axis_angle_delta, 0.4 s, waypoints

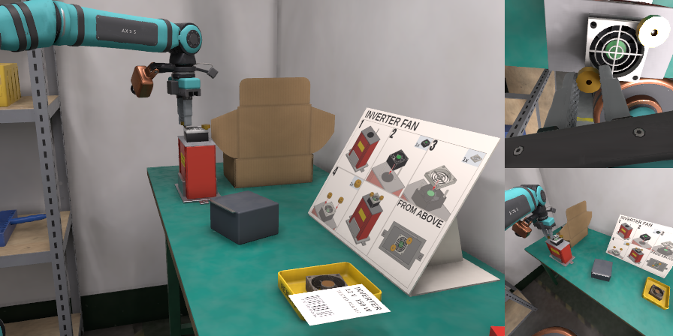R 691 34 207, 0 0 -100, -21 -98 0, 23. Camera -136 -1016 411, 70 67 -25, 69 -72 0

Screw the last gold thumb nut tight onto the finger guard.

position: 0.0 0.0 -0.1; rotation: 0.00 0.00 -1.00 16.7; gripper: 1.4
